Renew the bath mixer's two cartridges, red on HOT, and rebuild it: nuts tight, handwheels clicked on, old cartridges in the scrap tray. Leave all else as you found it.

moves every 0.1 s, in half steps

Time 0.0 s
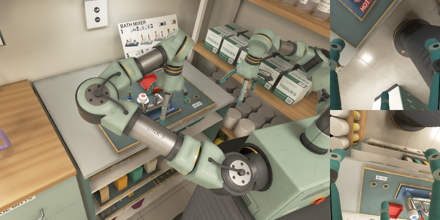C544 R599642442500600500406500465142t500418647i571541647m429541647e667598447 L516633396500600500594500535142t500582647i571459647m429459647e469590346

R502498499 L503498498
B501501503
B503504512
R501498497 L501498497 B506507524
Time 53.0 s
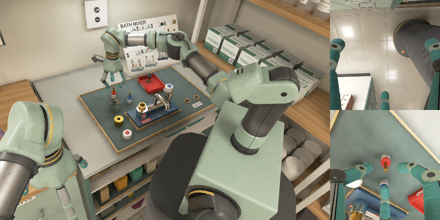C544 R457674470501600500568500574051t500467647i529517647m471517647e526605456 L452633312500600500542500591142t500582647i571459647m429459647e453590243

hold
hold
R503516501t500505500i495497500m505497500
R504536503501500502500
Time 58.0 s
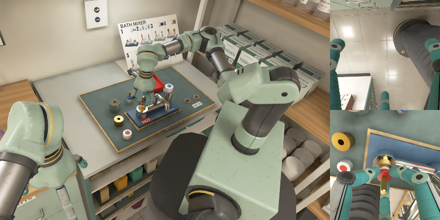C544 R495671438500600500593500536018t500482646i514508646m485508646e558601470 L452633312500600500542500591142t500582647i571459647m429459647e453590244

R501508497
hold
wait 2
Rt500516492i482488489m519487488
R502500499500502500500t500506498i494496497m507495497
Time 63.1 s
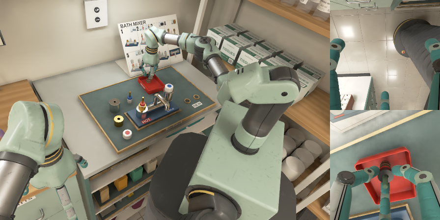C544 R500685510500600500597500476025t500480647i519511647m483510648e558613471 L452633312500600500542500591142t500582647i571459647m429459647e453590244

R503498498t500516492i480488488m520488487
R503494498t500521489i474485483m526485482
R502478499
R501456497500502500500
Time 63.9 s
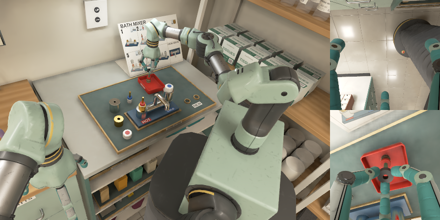C544 R500673509500600500597500474022t500482646i518510646m485509646e559607471 L452633312500600500542500591142t500582647i571459647m429459647e453590244

R492406362502532499500
R492420333500538500500
R489434316499542498500
R489446307499544498500
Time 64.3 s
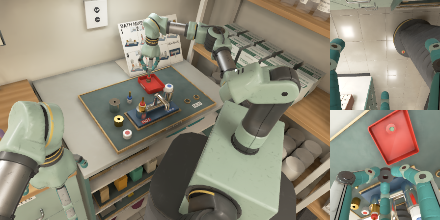C544 R499662491500600500592500460022t500482646i518510646m485509646e567600471 L452633312500600500542500591142t500582647i571459647m429459647e453590244

R487458304499546498500
R488470301500546500500
R488484305498546501500
R490500313498544501500
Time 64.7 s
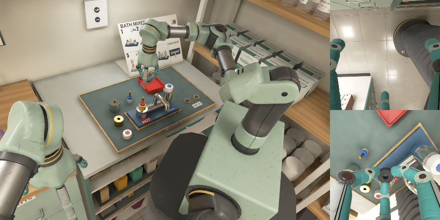C544 R496655459500600501578500438022t500482646i518510646m485509646e566598470 L452633312500600500542500591142t500582647i571459647m429459647e453590244

R493518351497536499500
R494530391497526499500
R497528437497516499500
hold
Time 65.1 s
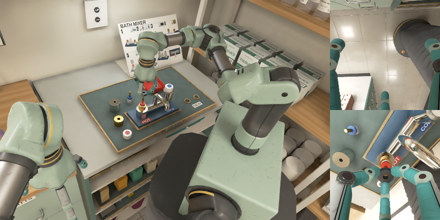C544 R495659439501600500567500426022t500482646i518510646m485509646e559599469 L452633312500600500542500591142t500582647i571459647m429459647e453590244

hold
hold
hold
hold
hold
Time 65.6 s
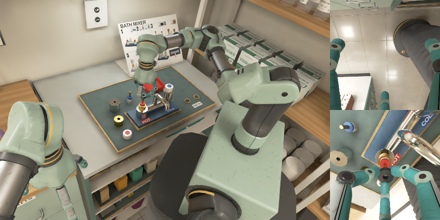C544 R495660438500600500566499425022t500482646i518510646m485509646e558600469 L452633312500600500542500591142t500582647i571459647m429459647e453590244

hold
R503498501
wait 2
R503500501
hold
R500502500
R500506500
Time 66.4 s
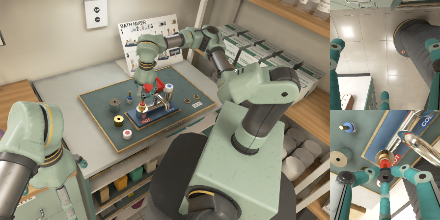C544 R495660438500600500566499425022t500482646i518510646m485509646e558600469 L452633312500600500542500591142t500582647i571459647m429459647e453590244

R502510499
R502512499
R502514499
R502514499501500502500
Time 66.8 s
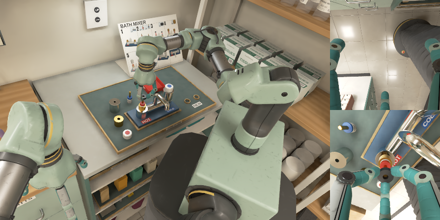C544 R495662438500600500566499425022t500482646i518510646m485509646e558601470 L452633312500600500542500591142t500582647i571459647m429459647e453590244

R502514499
R503514498
R503514498
R502514499
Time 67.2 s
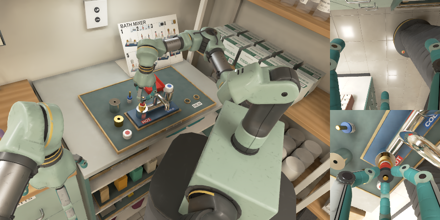C544 R495665438500600500566500425022t500482646i518510646m485509646e558603470 L452633312500600500542500591142t500582647i571459647m429459647e453590244

R502514499
R502514499
R502514499
R502514499
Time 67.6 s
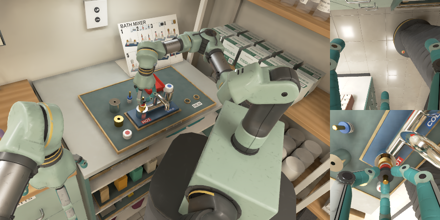C544 R495667438500600500566500425022t500482646i518510646m485509646e558604470 L452633312500600500542500591142t500582647i571459647m429459647e453590244

R502514499
R502514499e495498498
R502510499e495500498
R502506499
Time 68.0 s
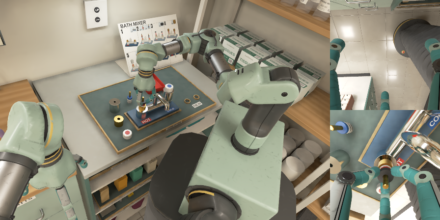C544 R495670438500600500566500425022t500482646i518510646m485509646e558604470 L452633312500600500542500591142t500582647i571459647m429459647e453590244

hold
hold
hold
R502498499
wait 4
R502498499
hold
hold
R502500499500502500500t500514493i482490491m517490490
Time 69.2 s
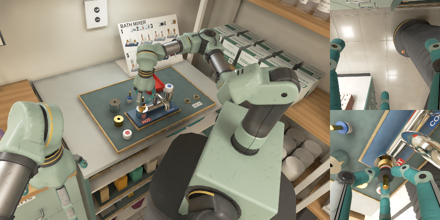C544 R495670438500600500566500425022t500482646i517510646m484509646e558604470 L452633312500600500542500591142t500582647i571459647m429459647e453590244

Rt500504498i495497498m505497498
R502502499t500499500i501500500m499500500
R502498499t500498500i502501500m498501500
R502474499t500497500i502501500m497501500
R505446502t500496500i503502500m496502500
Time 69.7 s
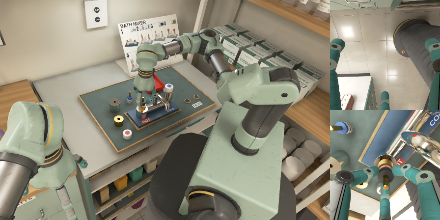C544 R495669438500600500565500424027t500479646i520511646m482510646e558604470 L452633312500600500542500591142t500582647i571459647m429459647e453590244

R517408511500508500500t500486500i511507500m488507500
R539388524500516500500t500484500i513508500m485509500
R577396553500534500500m488507500
R614422581500548500500
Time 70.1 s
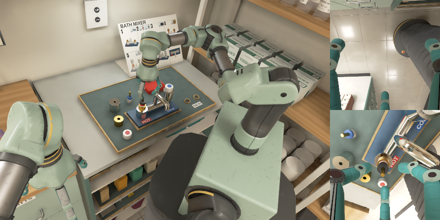C544 R499655441500600500561500420056t500463646i531518646m469518646e564598470 L452633312500600500542500591142t500582647i571459647m429459647e453590244

R640460600500558500500t500498500
R646492606500560500500
R622518588499550498500
R590530562499538498500
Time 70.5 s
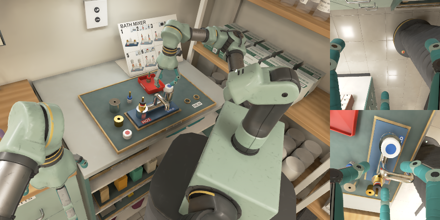C544 R519651457499600500535500406061t500462646i533520646m467519646e587603471 L452633312500600500542500591142t500582647i571459647m429459647e453590244

R552528535
R525516516502512499500
R509506504
hold
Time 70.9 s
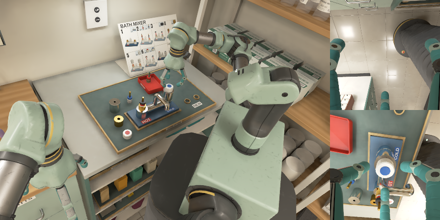C544 R525655461500600500526500403061t500462646i533520646m467519646e594607471 L452633312500600500542500591142t500582647i571459647m429459647e453590244

hold
hold
R501516497t500504500i497498500m504498500
R501532497499500498500
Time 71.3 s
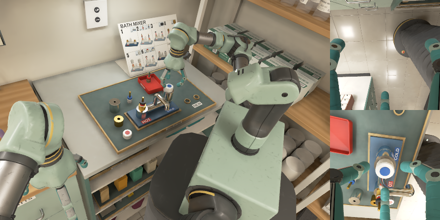C544 R525656461500600500525500403060t500462646i533519646m467519646e594607471 L452633312500600500542500591142t500582647i571459647m429459647e453590244

R501544497t500504500i497498500m504498500
R501544497t500504500i497498500m504498500
R501530497t500504500i497498500m504498500
Rt500504500i497498500m504498500
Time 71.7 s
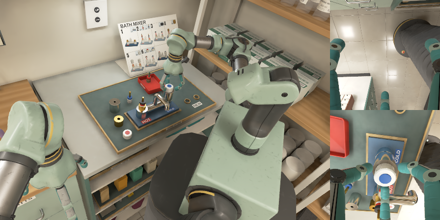C544 R525662461501600500525499403050t500468646i529517646m472516646e594609471 L452633312500600500542500591142t500582647i571459647m429459647e453590244

Rt500504500i497498500m504498500
Rt500504500i497498500m504498500
Rt500504500i497498500m504498500
Rt500504500i497498500m504498500
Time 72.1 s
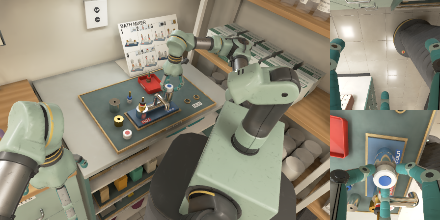C544 R525663461501600500525499403041t500473646i526515646m476514646e594609471 L452633312500600500542500591142t500582647i571459647m429459647e453590244

Rt500504500i497498500m499500500
Rt500499501i497498501m499500500
Ri497498501
Ri496498500
Rt500499500i495497500
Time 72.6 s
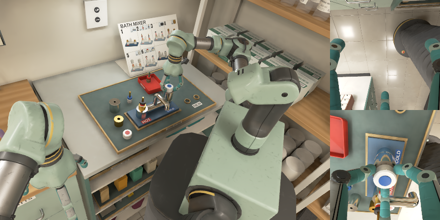C544 R525663461501600500525499403038t500473647i522512647m475514647e594609471 L452633312500600500542500591142t500582647i571459647m429459647e453590244

R501496497t500515494i483490491m517490492
R501486497t500525488i472484482m529483483
R501470497501502502500t500522490i474486484m526485486
R501442497501504502500t500524488i471484480m529483482
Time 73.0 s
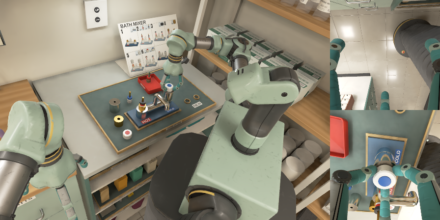C544 R525662461500600500525500403033t500476646i520511646m477513646e594609471 L452633312500600500542500591142t500582647i571459647m429459647e453590244

R504422503501508502500t500527486i467481476m533481478
R511436524500520500500t500527485
R520468553500538500500i468481477
R532518587500560500500m534482478
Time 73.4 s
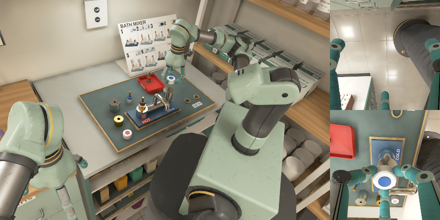C544 R526653465500600500514500401032t500476645i519512646m477513646e595607471 L452633312500600500542500591142t500582647i571459647m429459647e453590244

R542560616500576500500
R549594633500586500500
R552614638502590499500t500528485i466479474m536480475
R551626634502588499500t500532482i463477469m539478470
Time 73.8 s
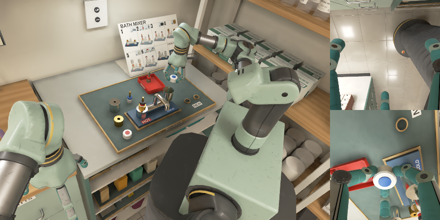C544 R533667485500600499471499404032t500477645i519512646m477513646e601612470 L452633312500600500542500591142t500582647i571459647m429459647e453590244

R549632626502584499500t500535478i460476464m542476465
R541632607502572499500t500536476i459475461m544476462e489516504
R534624586502560499500e478514505
R523600554503540501500t500536477e477510508
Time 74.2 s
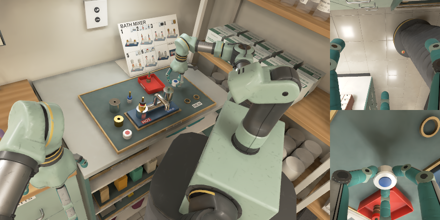C544 R538684500501600499440499420031t500477645i519512646m478514645e601615470 L452633312500600500542500591142t500582647i571459647m429459647e453590244

R514572529503524501500e482508508
R508540510503512501500
hold
Rt500531482i462477469m539477469
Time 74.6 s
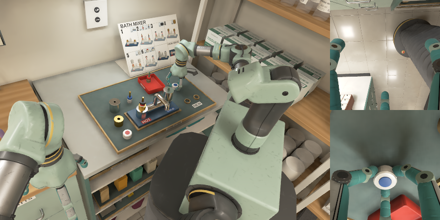C544 R540694504500600500432500427031t500477645i519512646m478514645e599616470 L452633312500600500542500591142t500582647i571459647m429459647e453590244

R501498497t500525487i468480477m534481477
hold
hold
hold
hold
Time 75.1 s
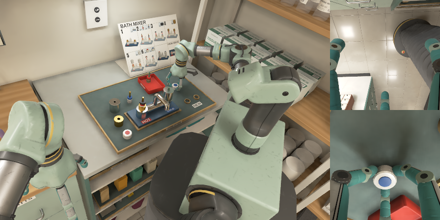C544 R540694504500600500432500427032t500477645i520511646m478513646e599616470 L452633312500600500542500591142t500582647i571459647m429459647e453590244

R500496496
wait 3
R501496497500502500500t500520490i474485484m527485484
Rt500507497i490494496m510495496
Rt500499500i501500500m499500500
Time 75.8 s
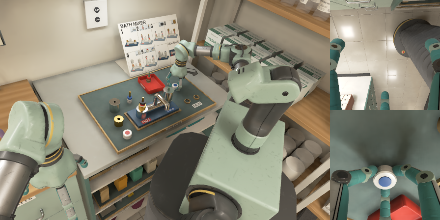C544 R540694503500600500432500427032t500476645i520512646m478513646e599616470 L452633312500600500542500591142t500582647i571459647m429459647e453590244

R501492497t500498500i501501500m498501500
R501470497t500497500i502501500m498502500
R499442494t500497500i503502500m497502500
R492402473501504502500t500487500i513507499m490506500
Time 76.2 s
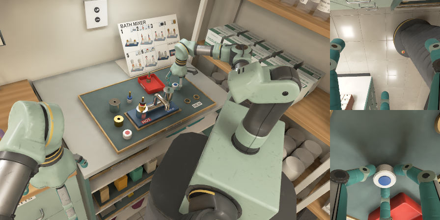C544 R540692503500600500431500427039t500473646i522513646m475515646e600616470 L452633312500600500542500591142t500582647i571459647m429459647e453590244

R481372442501508502500t500484501i516509500m487507501
R469360407500514500500i513507500
R459360381500520500500m494503500
R453372361500524500500
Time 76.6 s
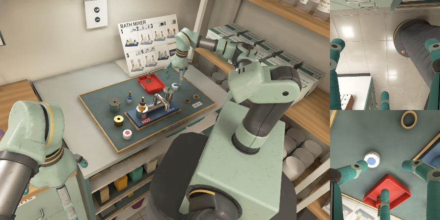C544 R536673493500600500427500431070t500457647i537521646m463522647e603614469 L452633312500600500542500591142t500582647i571459647m429459647e453590244

R448388348500526500500
R448420344499526498500e456466508
R450454349499526498500
R464496382497520499500
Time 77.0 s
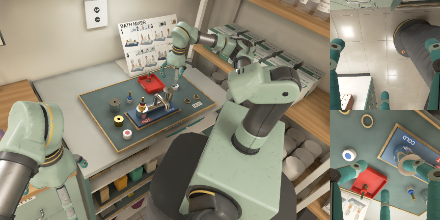C544 R528659471500600501419500441071t500457647i538522646m462522646e598610470 L452633312500600500542500591142t500582647i571459647m429459647e453590244

R477524421497514499500
R490532457
hold
R500510491
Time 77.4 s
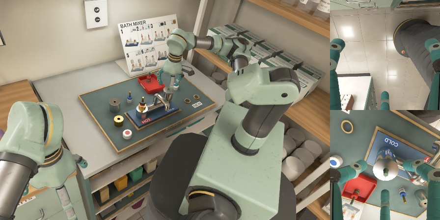C544 R525662461500600500415500447071t500457647i538522646m462522646e594609471 L452633312500600500542500591142t500582647i571459647m429459647e453590244

hold
hold
hold
R502512499503500501500t500504500i497498500m503498500
R502528499t500505500i496498500m504497500
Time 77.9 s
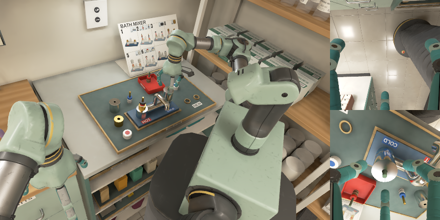C544 R524663461500600500415500447070t500457647i537521646m462522646e594609471 L452633312500600500542500591142t500582647i571459647m429459647e453590244

R502538499t500505500
R502538499t500505500i496498500m504498500
R502526499t500505500i496498500m504498500
Rt500505500i496498500m504498500
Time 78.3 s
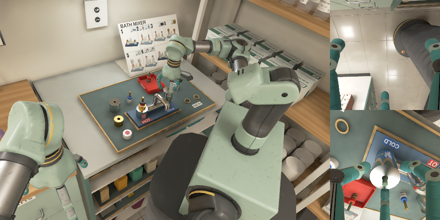C544 R524669461500600501415500447059t500464647i533519646m467519647e594611471 L452633312500600500542500591142t500582647i571459647m429459647e453590244

Rt500505500i496498500m504498500
Rt500505500i496498500m504498500
Rt500505500i496498500m504498500
Rt500501500i499499500m504497500
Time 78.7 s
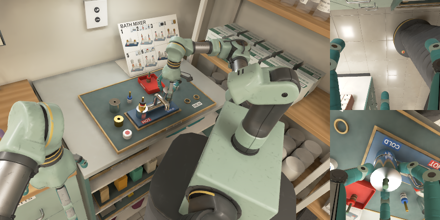C544 R525670461500600501415500447050t500469647i529517646m471517646e595611471 L452633312500600500542500591142t500582647i571459647m429459647e453590244

Rt500499500i501500500m501499500
Rt500507498i492495498m507496498
Rt500514495i484491494m515492494
R503494496t500519493i478487491m520488491
R503474496
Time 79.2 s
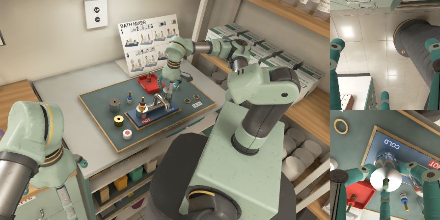C544 R525669461500600500415500447046t500471646i528516646m473516646e595611471 L452633312500600500542500591142t500582647i571459647m429459647e453590244

R501446497500502500500
R501402497
R497368499500504500500t500516494
R485358506500508500500
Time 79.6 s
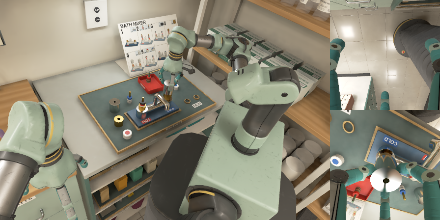C544 R525659461500600500415500447046t500471646i528516646m473515646e594609471 L452633312500600500542500591142t500582647i571459647m429459647e453590244

R464372518500514500500e450440500
R430422534500526500500e423446502
R401476553500536500500
R380534564500542500500
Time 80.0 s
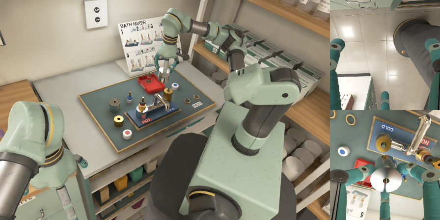C544 R514645467500600500409500459046t500471646i528516646m473515646e585601471 L452633312500600500542500591142t500582647i571459647m429459647e453590244

R373574568500544500500
R376602569501544502500
R381618566501542502500
R388630562501540502500
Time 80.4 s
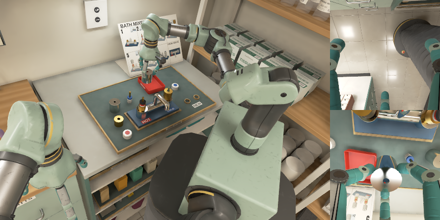C544 R498657476500600500403500478046t500471646i528516646m473515646e568603471 L452633312500600500542500591142t500582647i571459647m429459647e453590244

R396638556501538502500
R412634547503532501500
R430624539503526501500
R456598524503518501500
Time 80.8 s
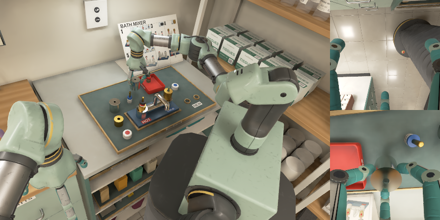C544 R483677484501600500400501495046t500471646i528516646m473515646e552613469 L452633312500600500542500591142t500582647i571459647m429459647e453590244

R477570513502512503500
R493540504
hold
Rm520490492
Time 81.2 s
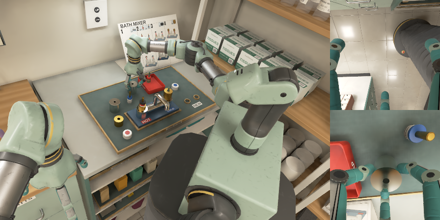C544 R480686486500600500400500501046t500471646i528516646m473515646e549618468 L452633312500600500542500591142t500582647i571459647m429459647e453590244

hold
hold
R501498497500498500500t500512496i484491494m515492494
Rt500504499i494497499m505497499
R502496499t500499500i501500500m499500500
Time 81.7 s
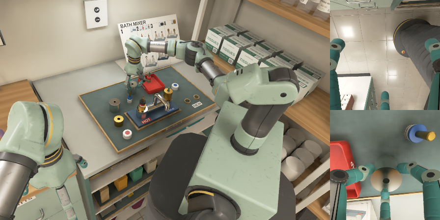C544 R480686486499600500400499500046t500471646i528516646m473516646e549618468 L452633312500600500542500591142t500582647i571459647m429459647e453590244

R502492499t500498500i502501500m498501500
R502472499t500497500i503501500m497501500
R506444494499498498500t500496500i503502500m497502500
R529410482t500494500i504502500m496502500
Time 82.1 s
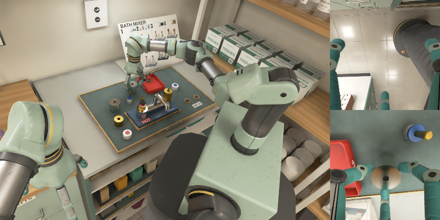C544 R480685486499600500400499500052t500468647i531518647m471517646e549617468 L452633312500600500542500591142t500582647i571459647m429459647e453590244

R560386464499496498500t500495500i502501500
R598380446
R626388430500496500500
R645404419500496500500t500499500e637460516
